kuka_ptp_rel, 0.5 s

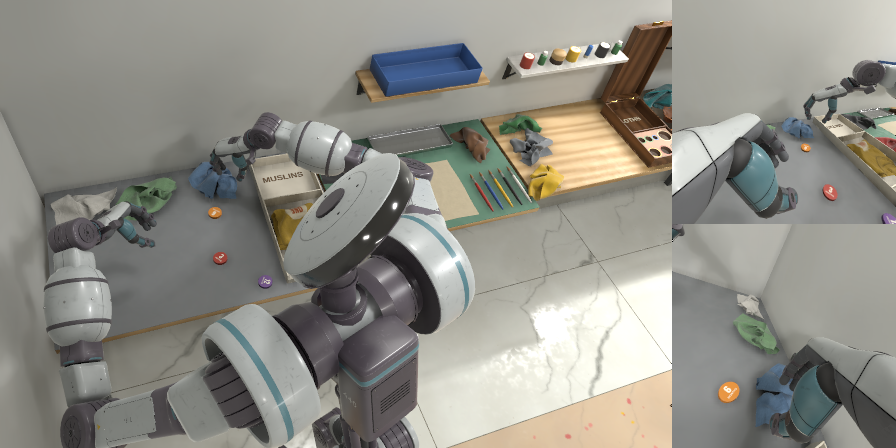R joints 69 42 -59 82 61 -52 4, 833 -221 123, 1 1 -100, 87 49 1, 48, tips 21 24 153, 30 92 154, 6 92 154. L joints 45 32 -21 98 73 -72 12, 695 119 201, -27 -55 -79, -90 43 1, 45, tips 21 -26 153, 30 -91 154, 6 -91 154. Torso joints 524. Base. Camera -303 412 1531, 43 -44 -78, -61 -79 10

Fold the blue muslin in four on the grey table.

R: PTP_REL {A1 -0.31, A2 -1.59, A3 -1.51, A4 -2.68, A5 -2.92, A6 1.69, A7 3.37}
R: GRIP(35.9)
R: SET_thumb({thumb_x 0.9, thumb_y 11.2, thumb_z -1.0})
R: SET_index({index_x 0.0, index_y -6.5, index_z -1.0})
R: SET_middle({middle_x 0.0, middle_y -3.7, middle_z 0.0})
L: PTP_REL {A1 -0.03, A2 -0.01, A3 -0.01, A4 -0.07, A5 0.02, A6 0.02, A7 -0.05}
L: GRIP(45.0)
